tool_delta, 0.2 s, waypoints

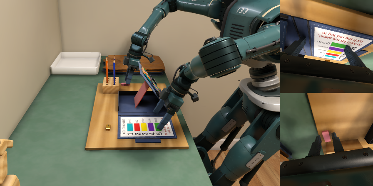R -45 507 1250, -24 97 -5, 18 0 -98, 31. L 86 515 897, -48 87 -3, 6 0 -100, 109. Base. Camera 545, 1 42 91, 100 -3 0

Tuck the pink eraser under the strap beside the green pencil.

R502500510500500501500 L504501505500502500501 B500500500
